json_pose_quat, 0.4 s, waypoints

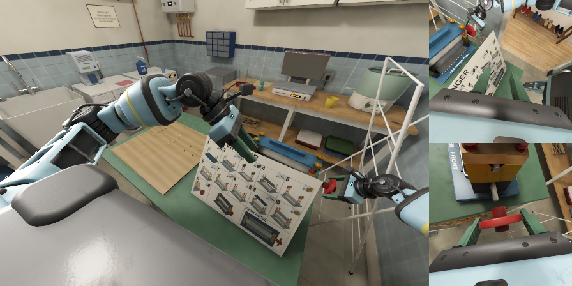R 662 -253 878, 39 43 -81, 92 -20 34, 82. L 393 76 1181, 8 -72 -69, -99 -16 5, 42. Base. Head 27 40. Camera 107 38 1439, 68 35 -64, 45 -89 0
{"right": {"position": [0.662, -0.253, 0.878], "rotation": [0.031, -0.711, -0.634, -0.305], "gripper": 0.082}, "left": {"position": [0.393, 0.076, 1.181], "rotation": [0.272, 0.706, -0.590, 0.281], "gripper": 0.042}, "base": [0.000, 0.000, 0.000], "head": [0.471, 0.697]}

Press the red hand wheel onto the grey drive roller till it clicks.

{"right": {"position": [0.664, -0.237, 0.877], "rotation": [0.029, -0.713, -0.631, -0.305], "gripper": 0.070}}
